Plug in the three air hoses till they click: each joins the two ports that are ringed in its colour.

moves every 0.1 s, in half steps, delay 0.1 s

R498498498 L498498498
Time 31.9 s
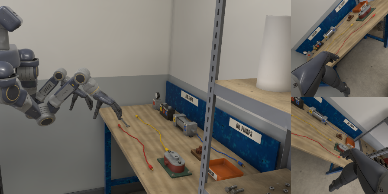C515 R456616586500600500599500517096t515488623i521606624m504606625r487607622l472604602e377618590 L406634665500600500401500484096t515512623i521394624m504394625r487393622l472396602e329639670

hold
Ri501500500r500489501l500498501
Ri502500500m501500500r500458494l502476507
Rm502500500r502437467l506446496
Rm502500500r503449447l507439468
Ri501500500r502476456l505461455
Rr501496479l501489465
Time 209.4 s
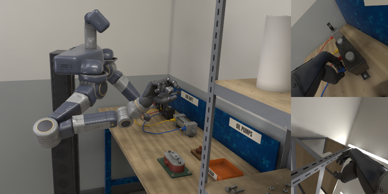C515 R530563512579481442517415550026t515527624i524568625m507568625r490540566l479539560e410605505 L535666750502600502533501406009t516467624i524443626m506443625r490457556l478458550e500622657

L508500503
hold
hold
hold
L510500501500502496500
L516498502
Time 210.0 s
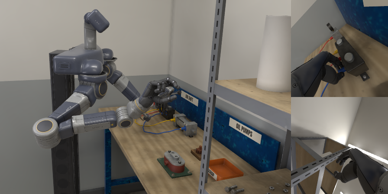C515 R530563512579481442517415550026t515527624i524568625m507568625r490540566l479539560e410605505 L535666751502600502533501406009t515467624i524443626m506443625r490457556l478458550e500622658

L520498500
L524498501500504496500
L524498501
L526498501502504496500
L530498500t509451468i494527485
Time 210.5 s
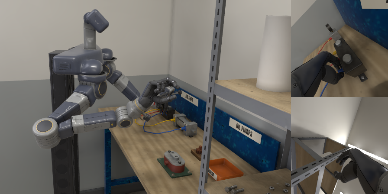C515 R529562512579481442517415550026t515527624i524568625m507568625r490540566l479539560e411605505 L537666751503600502533501406009t514466624i524443626m506442625r490457556l478458550e501621659

L534498500
L536498500501506494500
L538498500
hold
hold
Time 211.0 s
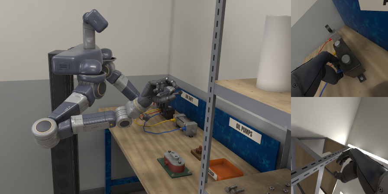C515 R529562512579481442517415550026t515527624i524568625m507568625r490540566l479539560e411605505 L538666751503600502532501405009t511466623i523443626m506442625r490457556l478458550e501621660

L524498499500504496500
L514498500500502498500
L508500499500500500500
L504500498
hold
L506500499498502498500
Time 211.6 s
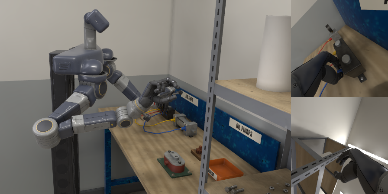C515 R530562512579481441517415550026t515527624i524568625m507568625r490540566l479539560e410605505 L538666751502600502533501406009t512466624i523443626m506442625r490457556l478458550e501621660

hold
hold
L504500498t505472488i497515494m499513493
L500500498500500500500t499500500i499500500m500501500
Lt500501500i500499500m500499500
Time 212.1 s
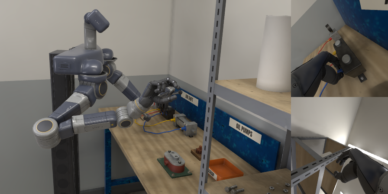C515 R530563512579481441517415550026t515527624i524568625m507568625r490540566l479539560e411605505 L537666751503600502533501406010t512467624i523442626m506442625r490457556l478458550e501621660

Lt500502500i501498500m500498500
Lt500502499i501497499m500496499
Lt501506499i500492499m500492499r500501502l500501501
Lt502507500i500491499m500492500r500503503l500501503
Lt503504501i500494500m500495500r500502506l501502506
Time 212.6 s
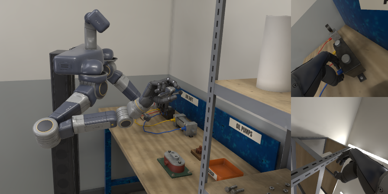C515 R530563512579481441517415550026t515527624i524568625m507568625r490540566l479539560e410605505 L538666751503600502533501406025t513474623i523434625m506434625r490459557l478459552e501621659

Lr500501504l501501504
hold
Lr500500502l500500502
Lt500499500
Lr500500502
Lr500500502l500500502
Lr500500502
Lr500500502
Ll501500501
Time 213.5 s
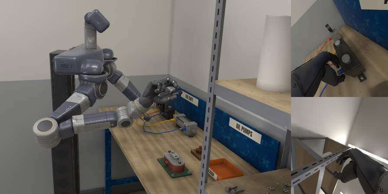C515 R530563512579481442517415550026t515527624i524568625m507568625r490540566l479539560e410605505 L538666751503600502533501406027t515474624i523432625m506432625r490460565l478460559e501621659

L498498500r500500501
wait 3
L492500499498498502500
L486500496497498506500
L484500496498498504500e503496494
L486500496
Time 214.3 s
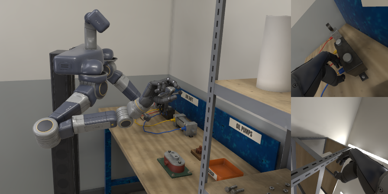C515 R530563512579481442517415550026t515527624i524568625m507568625r490540566l479539560e410605505 L536666750500600500534500406027t515474624i523432625m506432625r490460566l479461559e501621659

hold
hold
hold
L496502502t500496500i500503500m500504500
L494502499t500495500i500504500
Li500504500m500504500
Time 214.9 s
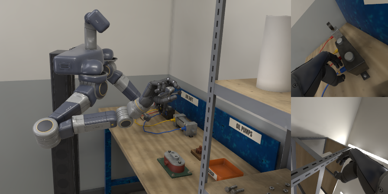C515 R530563512579481442517415550026t515527624i524568625m507568625r490540566l479539560e410605505 L535666750500600500534500406026t515474624i523432625m506433625r490460566l479461559e501621658

Lt500496500i500504500m500505500
L498500502t500496500i500504500
Lt500496500i500504500m500505500
Lt500501500i500505500m500505500
Li500505500m500505500
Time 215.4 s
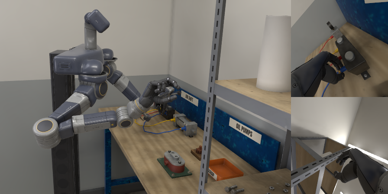C515 R530563512579481442517415550026t515527624i524568625m507568625r490540566l479539560e410605505 L534666750500600500534500406013t515468625i523439625m506441625r490460566l479461559e501621658

Li500499500m500505500
Li500499500m500505500
Lt500498500i500502500m500501500
L500500500t502478493i498512496m499508495r500500499l500500499
L512500499500502498500t505460480i496521491m498517489r500500497l500500497
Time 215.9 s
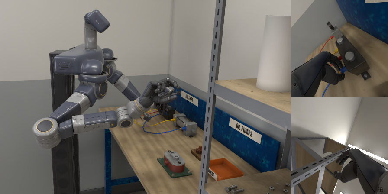C515 R530563512579481442517415550026t515527624i524568625m507568625r490540566l479539560e410605505 L534666750500600500534500406013t515470625i524440626m506445626r490460566l479461559e501621658

L524498501500504498500t508449467i495528485m498525483
L534496500502506496500t509451468m498524484r500500497
L542496501503506494500t511452469r500500497l501500498
L551498498503506492500i496528486m498524484l501499498
L551496496501506492500t514453470m498525484r500500497l500499498
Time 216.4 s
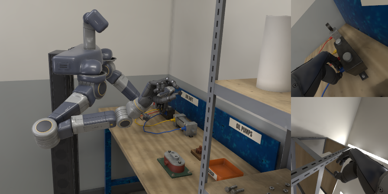C515 R529562512579481442517415550026t515527624i524568625m507568625r490540566l479539560e411605505 L536666750500600501533500406005t508464622i522442625m506446625r490460562l479460556e501621659

L551496496i495529485m498526484r500500497l500500498
hold
L547498497t516453470i494530485m498528483r500499498l500499498
L540498499
L528498499500504496500
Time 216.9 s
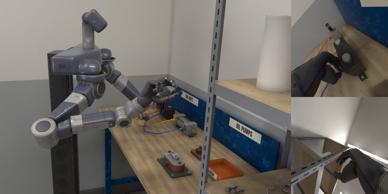C515 R528562512579481442516415550026t515527624i524568625m507568625r490540566l479539560e411605505 L537666750501600501534500406004t506463622i524442626m506445626r491460558l479460553e502620660

L514500500500502498500i493531484m498528482r499499499l500499499
L506500501500502500500
L500500500498502500500
L502500500t515452469m497529481r500499499l500500499
hold
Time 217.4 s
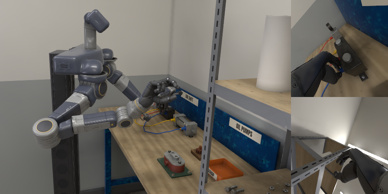C515 R530563512579481441517415550026t515527624i524568625m507568625r490540566l479539560e410605505 L536666750500600500535500406004t508463622i525443626m506445626r490458557l478458551e502621660

hold
L498500502500500500500 B500500500
hold
hold
hold
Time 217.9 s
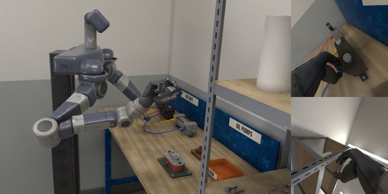C515 R530563512579481441517415550026t515527624i524568625m507568625r490540566l479539560e410605505 L536666750500600500535500406004t508464623i525443626m507446626r490458556l478458551e502621660

L498500502500500500500
hold
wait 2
Lt514452470i492528485m497527482r500499500
L498500500500502498500t511464482i495519491m498517489r500501502l500501501
L498500500500504498500t508491497i498501497m499499496r500502506l501502505
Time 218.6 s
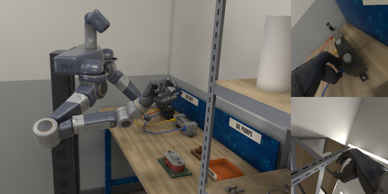C515 R530563512579481441517415550026t515527624i524568625m507568625r490540566l479539560e410605505 L536666751499600500536501407004t508464623i525444626m507446626r490458556l478458551e502621660

Lt507509501i498489499m500487499r500503506l501503506
Lt507512501i498488499m500486499r500501507l501502507
Lt507513502i499489500m500487501
Li499496500m500495500
Lt500501500r500500502
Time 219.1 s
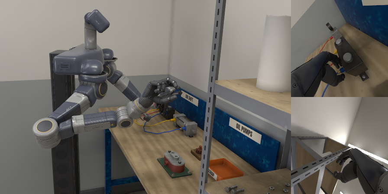C515 R530563512579481441517415550026t515527624i524568625m507568625r490540566l479539560e410605505 L536666750500600500534500406030t516476624i524430625m506431625r490460565l479461559e501621659

L498500500i500502500m500501500r500500501
Lt498498500
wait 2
Lt500499500
hold
L498494502
L494474499
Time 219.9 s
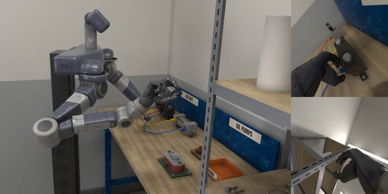C515 R530563512579481441517415550026t515527624i524568625m507568625r490540566l479539560e410605505 L536666750500600500534500406028t515475624i524432625m506431625r490460566l479461559e501621659

L484452496
L461436487
L440426479
L431424474e496494465
L428428475
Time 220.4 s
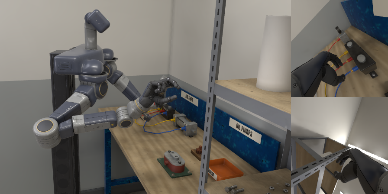C515 R530563512579481441517415550026t515527624i524568625m507568625r490540566l479539560e410605505 L527651747500600501534501406028t515475624i524432625m506431625r490460566l479461559e501621655

L436438478
L448448484
L461460489
L473472493
L486486496
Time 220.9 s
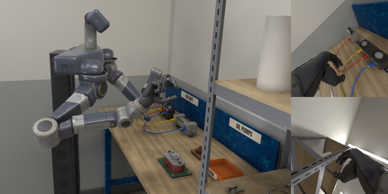C515 R530563512579481441517415550026t515527624i524568625m507568625r490540566l479539560e410605505 L513636742500600501534500406028t515475624i524432625m506431625r490460566l479461559e501619649

hold
L498500502
hold
hold
hold
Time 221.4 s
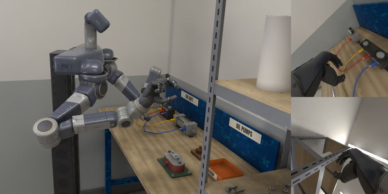C515 R530563512579481441517415550026t515527624i524568625m507568625r490540566l479539560e410605505 L512635741500600501534500406028t515475624i524432625m506431625r490460566l479461559e501619649

hold
hold
hold
hold
hold
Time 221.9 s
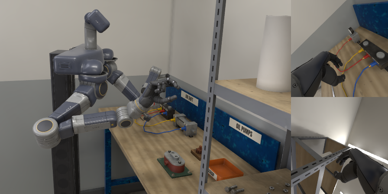C515 R530563512579481441517415550026t515527624i524568625m507568625r490540566l479539560e410605505 L512635742500600501534500406028t515475624i524432625m506431625r490460566l479461559e501619649

done
